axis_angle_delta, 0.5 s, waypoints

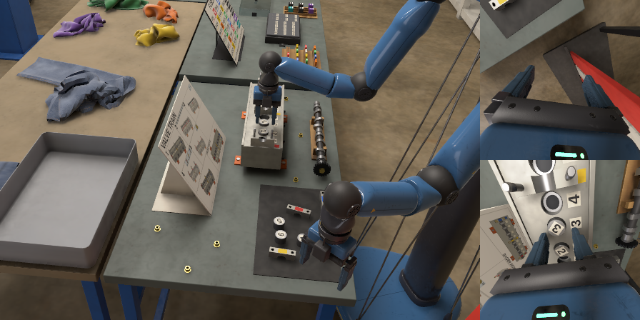R 499 -358 146, 0 0 -100, -95 32 0, 46. L 574 348 208, 2 0 -100, -55 83 -1, 94. Base. Camera 947 931 1057, -21 -75 -63, -97 24 4

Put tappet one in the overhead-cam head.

right position: 0.5 14.4 5.8; rotation: -0.01 -1.00 0.00 6.3
left position: 0.0 0.1 0.0
